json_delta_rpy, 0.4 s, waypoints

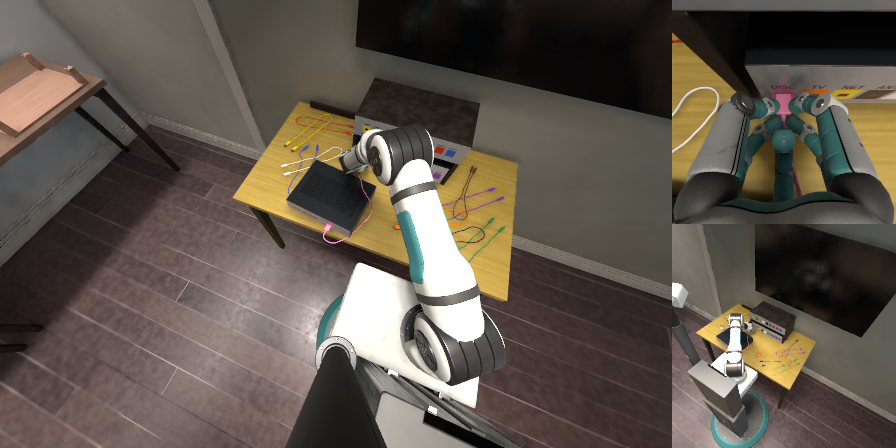R 711 370 811, 72 0 -70, -56 -59 -58, 19, tips 0 -22 147, 22 -7 147, 7 8 144, 12 -17 93, -9 -3 144. Base. Camera -2 212 1637, 39 15 -91, 37 -93 0

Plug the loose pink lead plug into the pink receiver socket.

{"arm": {"position": {"x": 6.9, "y": 0.8, "z": 1.6}, "rotation": {"roll": 0.1, "pitch": -0.1, "yaw": 0.2}, "grip": 0.03, "thumb": {"thumb_x": 0.0, "thumb_y": 0.5, "thumb_z": -0.1}, "index": {"index_x": 0.0, "index_y": 0.1, "index_z": -0.1}, "middle": {"middle_x": -7.2, "middle_y": -9.3, "middle_z": -7.1}, "ring": {"ring_x": -0.1, "ring_y": 0.3, "ring_z": 0.5}, "little": {"little_x": 11.2, "little_y": 4.3, "little_z": -7.6}}}
